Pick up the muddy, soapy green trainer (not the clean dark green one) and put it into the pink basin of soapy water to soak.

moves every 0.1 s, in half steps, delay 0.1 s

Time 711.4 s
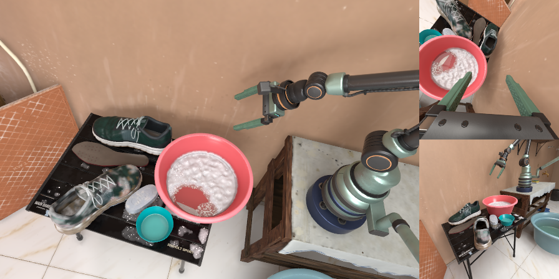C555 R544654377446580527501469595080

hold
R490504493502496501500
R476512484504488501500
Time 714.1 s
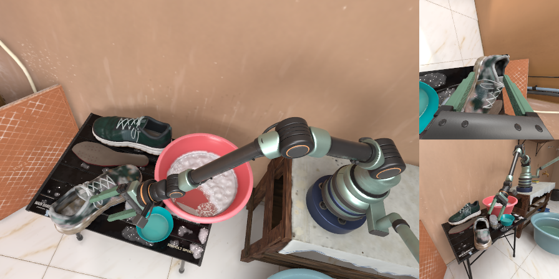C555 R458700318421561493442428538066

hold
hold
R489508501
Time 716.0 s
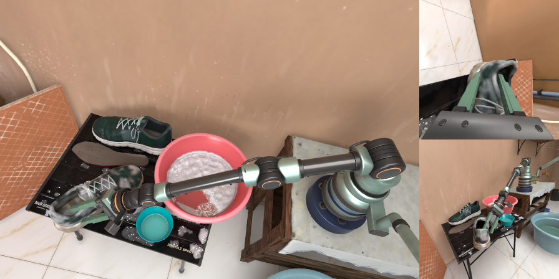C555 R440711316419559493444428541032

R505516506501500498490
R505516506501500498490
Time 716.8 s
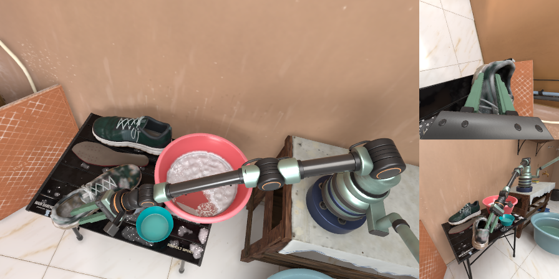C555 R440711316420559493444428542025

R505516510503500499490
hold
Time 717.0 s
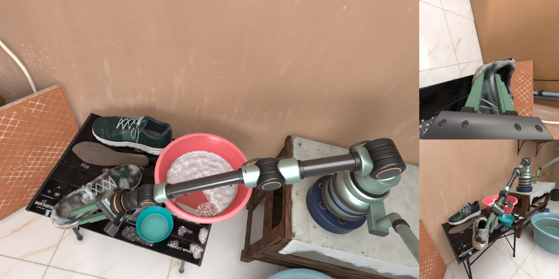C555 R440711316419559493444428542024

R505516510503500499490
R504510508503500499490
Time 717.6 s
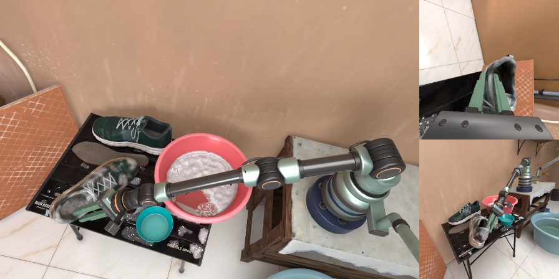C555 R441712317420559493443429541016

R501484498
R502462501
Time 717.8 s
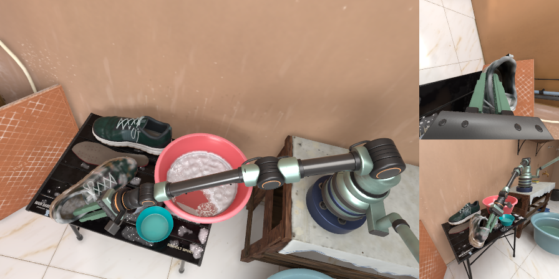C555 R441712317420560493443429542015

R503442509
R508422515502502501500
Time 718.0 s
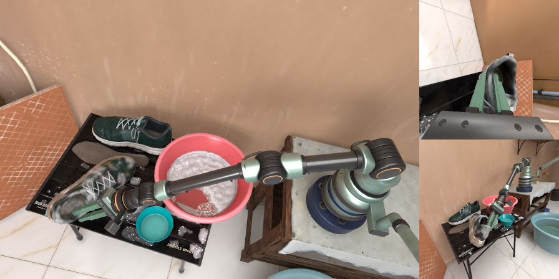C555 R441708316420559493444429542015

R510410516
R516398517
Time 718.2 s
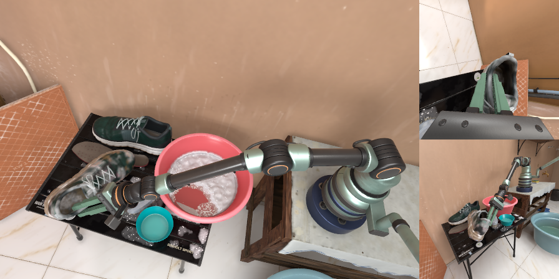C555 R442700317420559493444429542014

R519394519
R525402520502502501500
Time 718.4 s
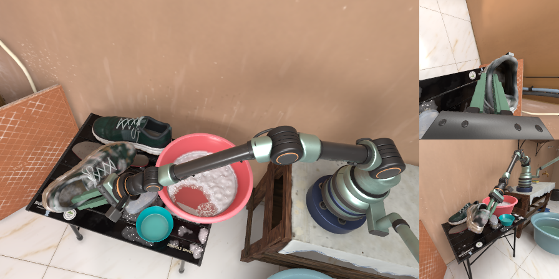C555 R444689319420559494444429543014

R529418520
R532440518
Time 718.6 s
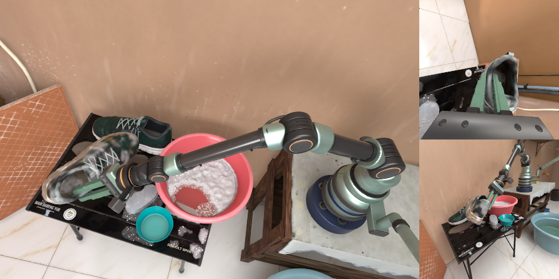C555 R447680321420559495445429543013

R528456517502502501500
R517476514
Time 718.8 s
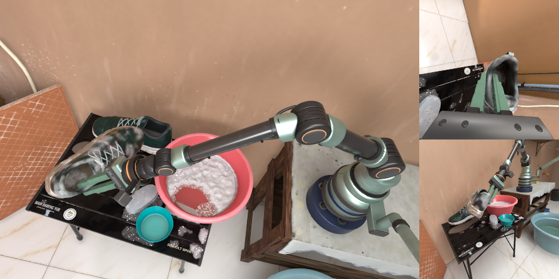C555 R451674322420559495445429543013

R506490508
hold
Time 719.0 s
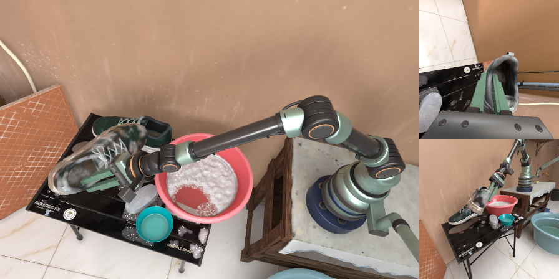C555 R452672323420559495445429544013

hold
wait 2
R500498508
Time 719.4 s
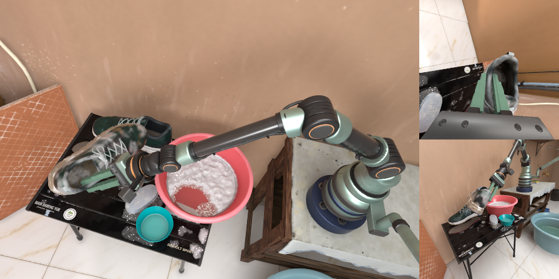C555 R452672323420559495445429544013

R499498510504500501500
hold
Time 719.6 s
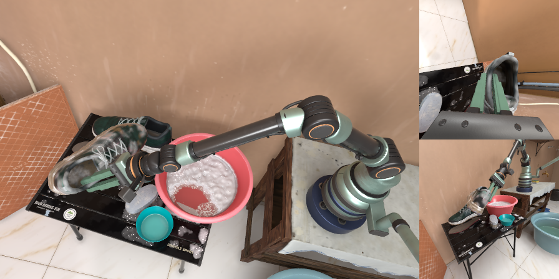C555 R452672323420559495445429544013

hold
R498498506
hold
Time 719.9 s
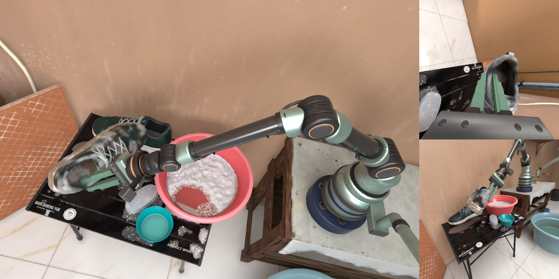C555 R452672323419559496445428543013

R502496507502502501500
R513490511497504501500
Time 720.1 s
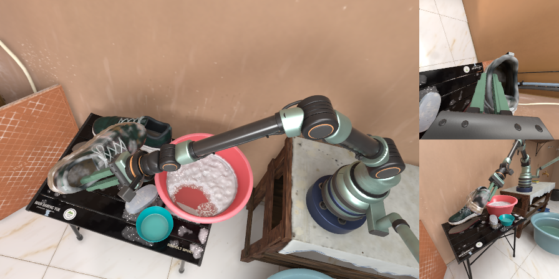C555 R452672323419559496445428543013

R525482514493508502500
R534478517491510501500
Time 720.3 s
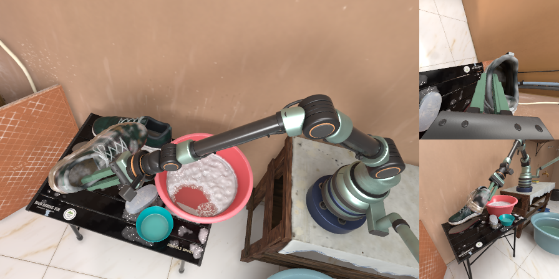C555 R453672324419559496446429545013

R542480519487512500500
R550482522485516502500
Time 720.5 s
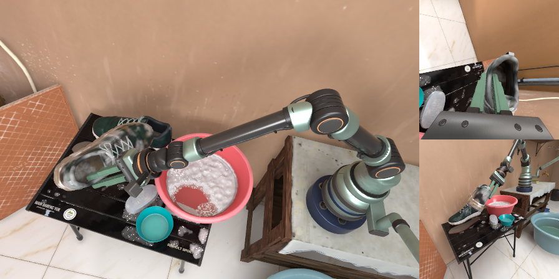C555 R457669325419558496448430549013

R557484524482518503500
R565490527480520504500
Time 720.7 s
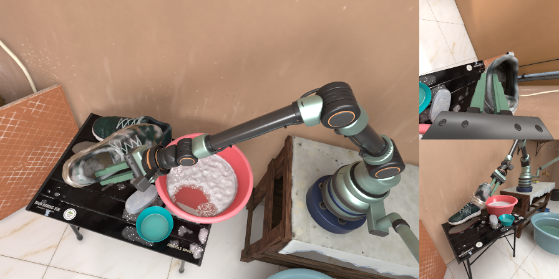C555 R462668327418558497451434557013

R569496528477522505500
R571504528475522505500
